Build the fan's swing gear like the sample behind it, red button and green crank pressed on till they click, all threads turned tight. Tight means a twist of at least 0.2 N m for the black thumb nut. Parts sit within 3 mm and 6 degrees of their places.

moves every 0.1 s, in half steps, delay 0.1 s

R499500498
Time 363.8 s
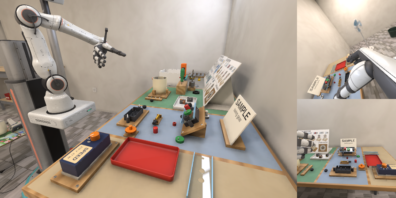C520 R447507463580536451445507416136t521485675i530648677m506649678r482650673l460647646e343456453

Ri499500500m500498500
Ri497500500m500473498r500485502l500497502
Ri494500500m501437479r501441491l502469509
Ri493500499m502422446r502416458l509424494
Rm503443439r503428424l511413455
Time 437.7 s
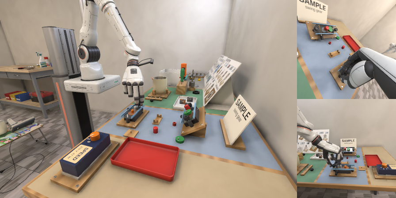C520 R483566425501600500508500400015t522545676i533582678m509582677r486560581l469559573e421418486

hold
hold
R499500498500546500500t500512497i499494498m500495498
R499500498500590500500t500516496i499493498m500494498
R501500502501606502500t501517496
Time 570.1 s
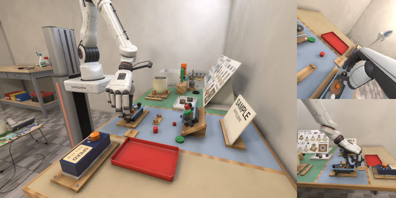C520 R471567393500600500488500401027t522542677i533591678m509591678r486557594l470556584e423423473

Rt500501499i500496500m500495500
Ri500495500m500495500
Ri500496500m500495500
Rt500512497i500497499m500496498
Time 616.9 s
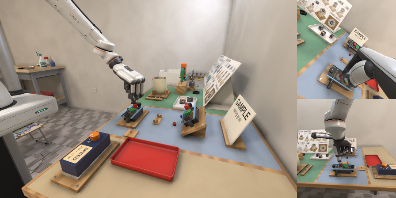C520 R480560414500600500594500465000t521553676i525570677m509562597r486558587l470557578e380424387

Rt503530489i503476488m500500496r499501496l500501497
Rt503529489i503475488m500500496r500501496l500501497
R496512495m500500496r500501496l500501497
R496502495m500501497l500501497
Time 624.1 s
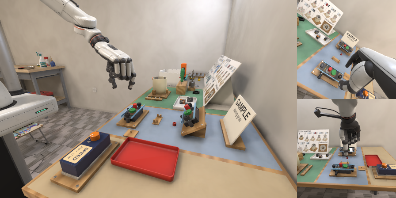C520 R467536404501600500594499465037t521526677i522607678m509562605r486557594l470555585e355415374

done
